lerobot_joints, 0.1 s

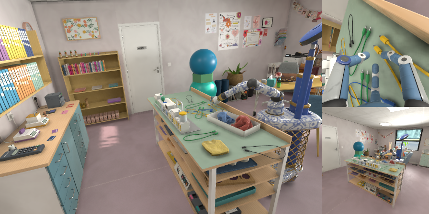R joints -22 57 -55 100 -36 6 -83, 607 -321 913, 35 -75 -57, -25 51 -82, 31, tips 0 -24 146, 20 11 147, -20 11 146. Torso joints 498. Base. Camera 1068 1648 1660, 7 -93 -36, -100 -5 -8
{"j1.pos": -21.8, "j2.pos": 56.7, "j3.pos": -54.7, "j4.pos": 100.5, "j5.pos": -36.3, "j6.pos": 6.5, "j7.pos": -83.4, "grip.pos": 22, "thumb_x.pos": 0.0, "thumb_y.pos": -23.9, "thumb_z.pos": 146.2, "index_x.pos": 20.4, "index_y.pos": 11.4, "index_z.pos": 146.6, "middle_x.pos": -19.7, "middle_y.pos": 11.3, "middle_z.pos": 146.4, "t1.pos": 497.7, "forward.pos": 0.0, "left.pos": 0.0, "turn_left.pos": 0.0}

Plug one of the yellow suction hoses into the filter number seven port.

{"j1.pos": -20.0, "j2.pos": 57.7, "j3.pos": -53.9, "j4.pos": 99.0, "j5.pos": -36.3, "j6.pos": 6.1, "j7.pos": -83.5, "grip.pos": 22, "thumb_x.pos": 0.0, "thumb_y.pos": -24.3, "thumb_z.pos": 145.6, "index_x.pos": 20.9, "index_y.pos": 11.6, "index_z.pos": 146.5, "middle_x.pos": -19.9, "middle_y.pos": 11.5, "middle_z.pos": 146.5, "t1.pos": 497.7, "forward.pos": 0.0, "left.pos": 0.0, "turn_left.pos": 0.0}
